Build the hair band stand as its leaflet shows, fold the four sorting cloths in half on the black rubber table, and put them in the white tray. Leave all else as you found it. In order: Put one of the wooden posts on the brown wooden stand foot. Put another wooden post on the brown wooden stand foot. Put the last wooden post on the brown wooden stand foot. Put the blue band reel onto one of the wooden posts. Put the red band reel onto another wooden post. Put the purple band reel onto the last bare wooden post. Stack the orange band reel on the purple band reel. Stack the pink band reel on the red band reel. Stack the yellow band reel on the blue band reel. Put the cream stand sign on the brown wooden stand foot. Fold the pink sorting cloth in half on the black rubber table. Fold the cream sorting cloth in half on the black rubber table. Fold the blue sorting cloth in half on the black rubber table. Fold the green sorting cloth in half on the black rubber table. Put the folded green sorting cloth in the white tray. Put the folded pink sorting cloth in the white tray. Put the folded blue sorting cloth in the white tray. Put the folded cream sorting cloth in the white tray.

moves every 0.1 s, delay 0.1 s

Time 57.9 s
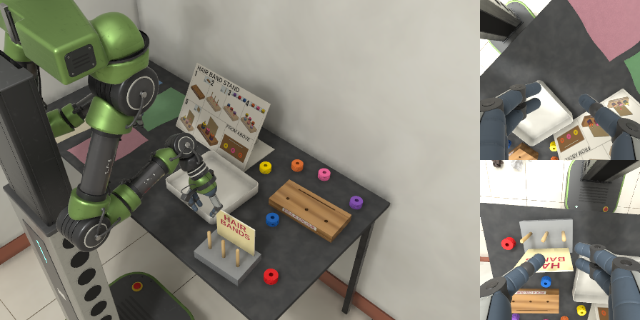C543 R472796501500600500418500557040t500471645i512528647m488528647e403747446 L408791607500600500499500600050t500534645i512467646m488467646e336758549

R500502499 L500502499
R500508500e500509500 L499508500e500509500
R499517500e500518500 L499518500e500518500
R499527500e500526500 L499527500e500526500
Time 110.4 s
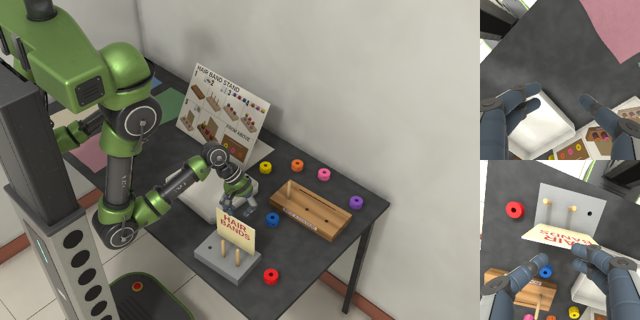C543 R497807507500600500405500532030t500476645i512523646m488524646e413775468 L408808607500600500499500600050t500534645i512467646m488467646e336776549

R483501483
hold
hold
hold
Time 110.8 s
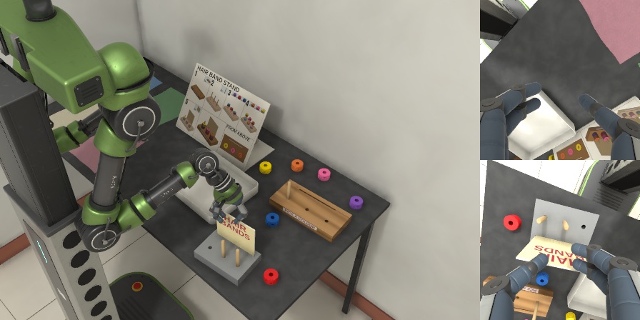C543 R491808502500600500405501532030t500476645i512523646m488524646e403771463 L408808607500600500499500600050t500534645i512467646m488467646e336776549

hold
hold
hold
B498491500
B496476500
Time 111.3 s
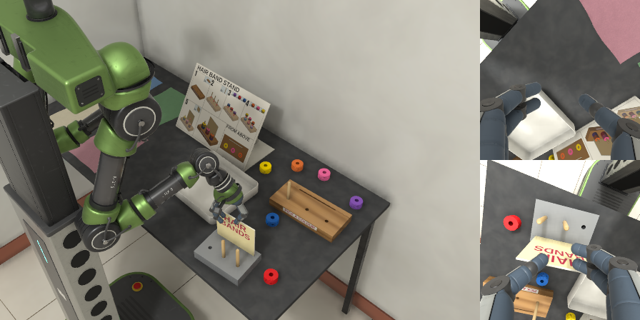C543 R491808502500600500405500532030t500476645i512523646m488524646e403771463 L408808607500600500499500600050t500534645i512467646m488467646e336776549

B493461500
B492455500
B492457500
B495468500
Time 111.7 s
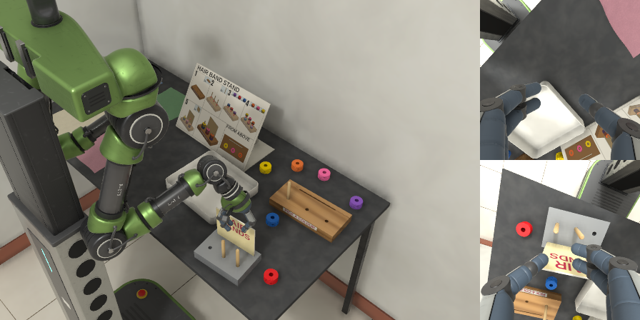C543 R499808491500600499405501532030t500476645i512523646m488524646e411771452 L416808596500600499499501600050t500534645i512467646m488467646e344776538

B498485500
hold
hold
hold
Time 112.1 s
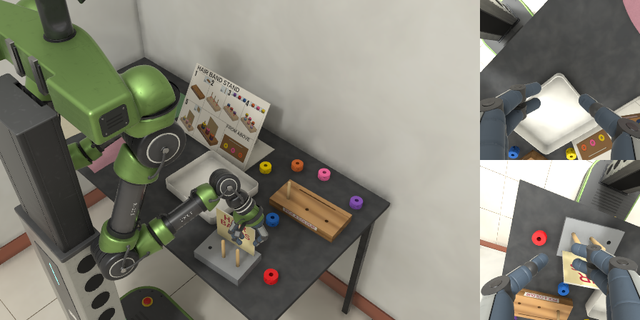C543 R505808482500600500405500532030t500476645i512523646m488524646e416771444 L422808587500600500499500600050t500534645i512467646m488467646e349776530

hold
hold
hold
hold
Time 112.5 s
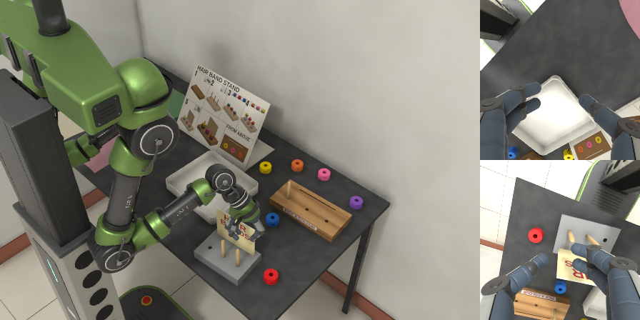C543 R503808484500600499405501532030t500476645i512523646m488524646e416771445 L421808589500600500499500600050t500534645i512467646m488467646e349776532

R498499501
hold
hold
hold
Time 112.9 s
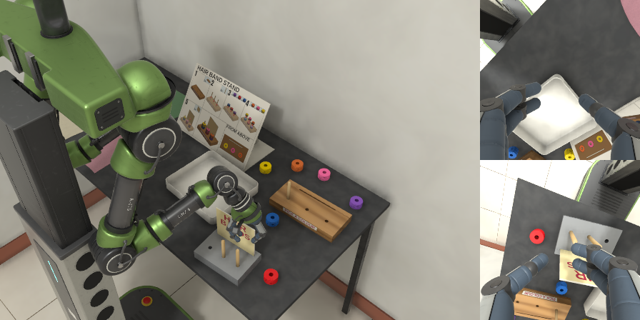C543 R504808483500600500405500532030t500476645i512523646m488524646e416771445 L421808588500600500499500600050t500534645i512467646m488467646e349776531

hold
hold
R498502501500502500500
R496505503500504500500i500501500m500501500
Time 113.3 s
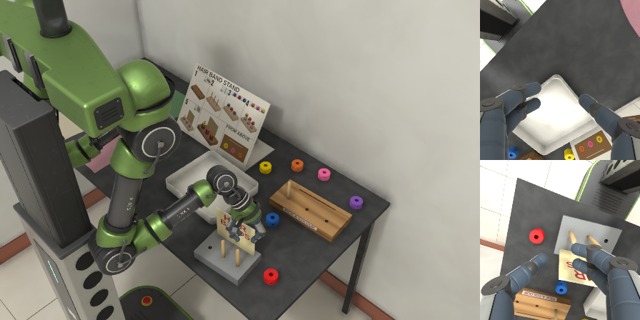C543 R504808484500600500405500532030t500476645i512523646m488524646e416771445 L421808589500600500499500600050t500534645i512467646m488467646e349776531

R492510506500508500500t500503499i500498500m500498500
R488516508500511500500t500502500
R487521509500512500500t500502500i500499500
R488525509501512500500t500505499i500496499m500496499
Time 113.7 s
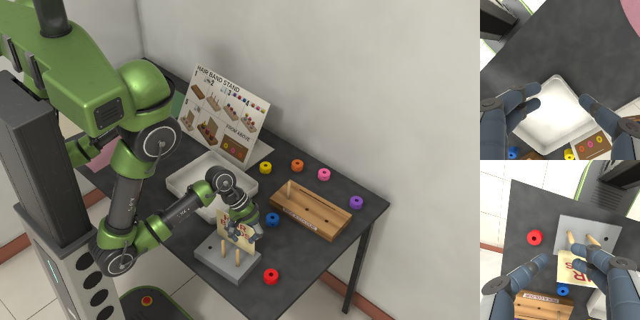C543 R502810485500600500408500538028t500477645i512522646m488523646e417771443 L421808589500600500499500600050t500534645i512467646m488467646e349776531

R491529507t500501500i500499500m500499500
R494531504t500504499i500497500m500497500
R497531502500502500500t500498501i500501501m500501501
R498531500
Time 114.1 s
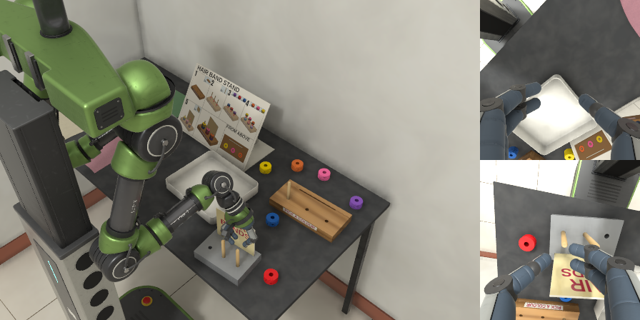C543 R499819488500600500412500548023t500480645i512520646m488520646e419770439 L421808589500600500499500600050t500534645i512467646m488467646e349776531

R499530500
R499530500
R499528500
R499525500
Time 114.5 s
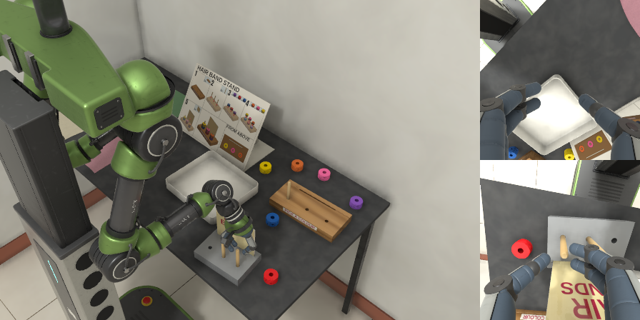C543 R499829488500600500412500548025t500478645i512521647m488521647e419770439 L421808589500600500499500600050t500534645i512467646m488467646e349776531

R500519500
R500513500
hold
hold
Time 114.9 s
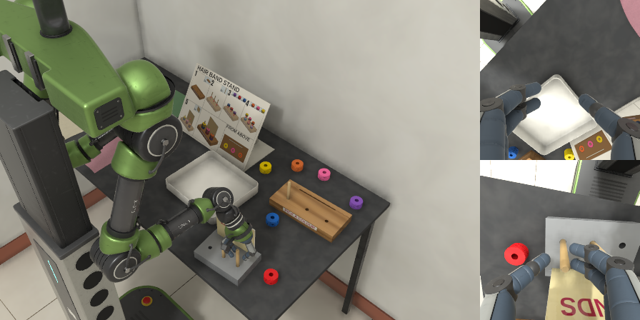C543 R498835488500600500412500548025t500478646i512521647m488521647e419770439 L421808589500600500499500600050t500534645i512467646m488467646e349776531

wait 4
R500500500
hold
hold
Rt500505500i500495500m500495500
R500500499
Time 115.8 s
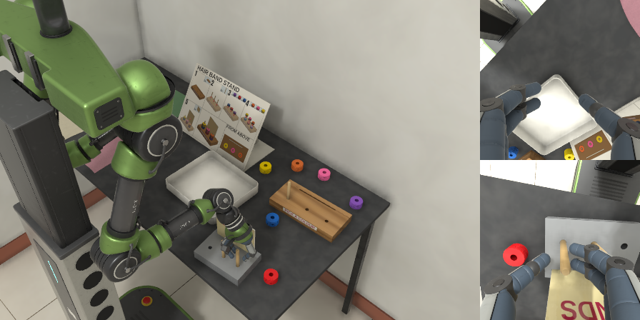C543 R499836488500600500412500548025t500478646i512521647m488521647e419771439 L421808589500600500499500600050t500534645i512467646m488467646e349776531

Rt500505500i500495500m500495500
Rt500505500i500495500m500495500
Rt500505500i500495500m500495500
R500500500t500505500i500495500m500495500
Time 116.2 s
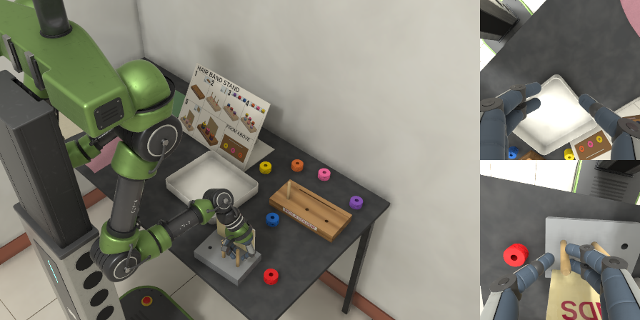C543 R499836488500600500412500548013t500485646i512515647m488515647e419771439 L421808589500600500499500600050t500534645i512467646m488467646e349776531

Rt500505500i500495500m500494500
Rt500505500i500495500m500494500
Rt500505500i500495500m500494500
Rt500501499i500499499m500499499
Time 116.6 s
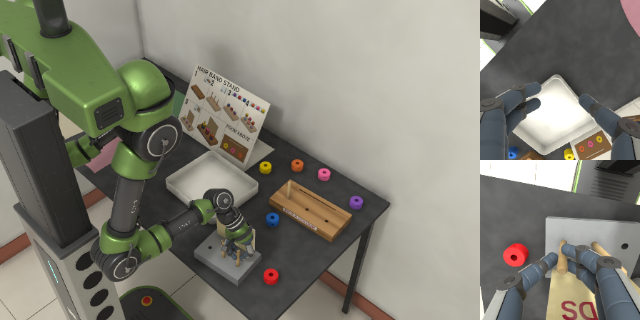C543 R499836488500600500412500548003t500490646i512510647m488509647e419771440 L421808589500600500499500600050t500534645i512467646m488467646e349776531

Rt500504498i500497498m500497498
Rt500507496i500495497m500495497
Rt500509496i500493497m500493497
hold
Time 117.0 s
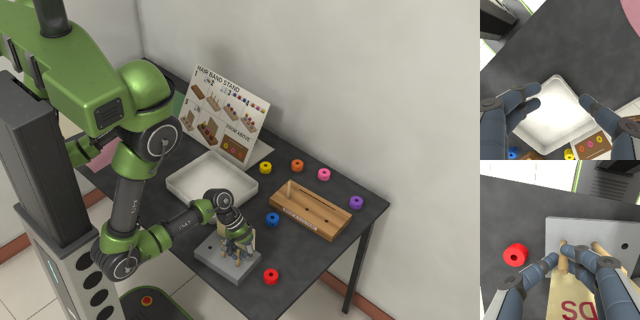C543 R499836488500600500412500548000t500492645i512509646m488508646e419771440 L421808589500600500499500600050t500534645i512467646m488467646e349776531

Rt500507497
hold
hold
R499498500
R499496500
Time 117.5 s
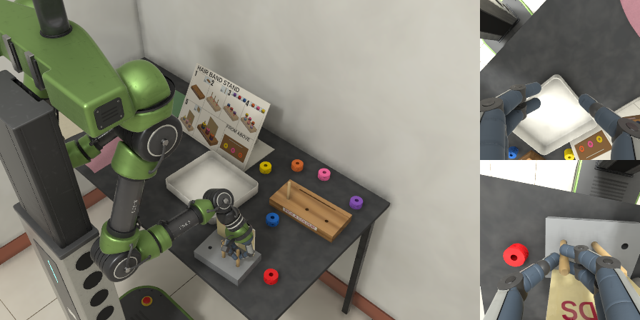C543 R499836488500600500412500548000t500492644i512508646m488507646e419771440 L421808589500600500499500600050t500534645i512467646m488467646e349776531

R499492500
R500487499
R500482499
R500478499
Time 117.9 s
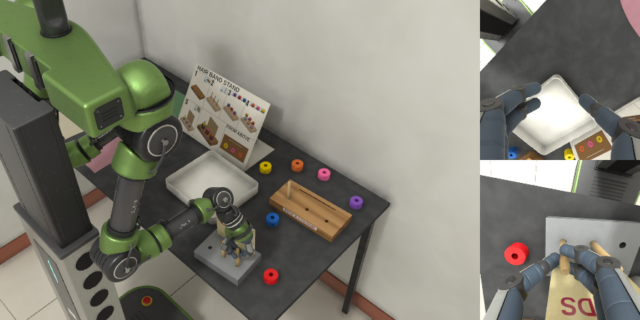C543 R499835488500600500412500548000t500493644i512508646m488506646e419770439 L421808589500600500499500600050t500534645i512467646m488467646e349776531

R499474500
R500470500
R499466500
R500463500
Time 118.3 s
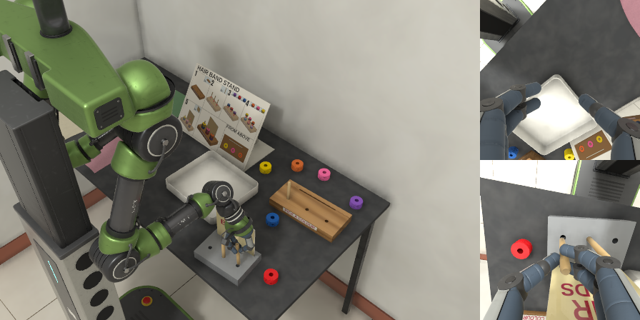C543 R499827488500600500412500548000t500493644i512508646m488506645e419770439 L421808589500600500499500600050t500534645i512467646m488467646e349776531

R505461499
R512461498
R525467497
R537475496
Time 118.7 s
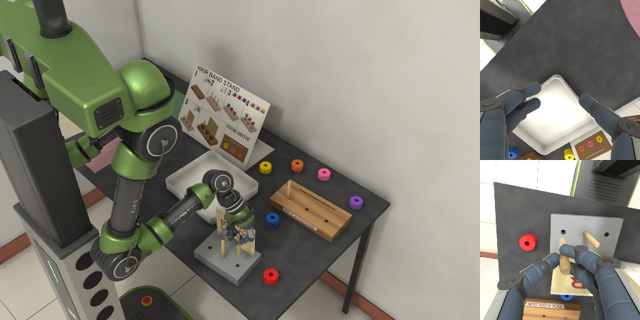C543 R500815488500600500412500548000t500493644i512508646m488506645e419771441 L421808589500600500499500600050t500534645i512467646m488467646e349776531

R547483499500499500500
R552490503500498500500
R553497514500497500500
R551502523500496500500
